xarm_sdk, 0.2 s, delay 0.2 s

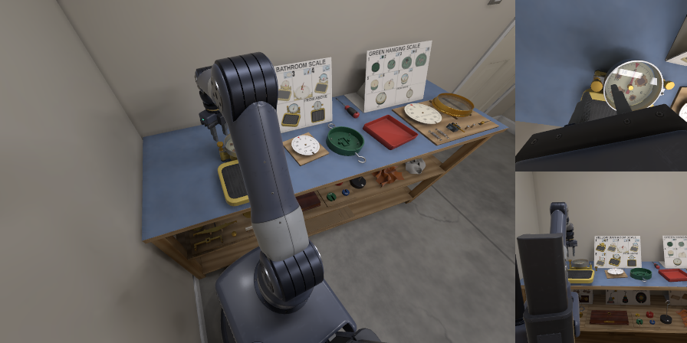R 594 -61 143, -1 -1 -100, 29 -96 1, 38. Base. Camera 6 115 675, 53 -31 -79, -51 -86 0
arm.set_servo_cartesian([594.0, -60.7, 143.0, 179.7, 0.8, 16.8])
arm.set_gripper_position(296)
base.move(0.0, 0.0, 0.0)

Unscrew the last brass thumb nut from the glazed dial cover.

arm.set_servo_cartesian([595.7, -52.4, 142.7, 179.7, 0.9, 8.1])
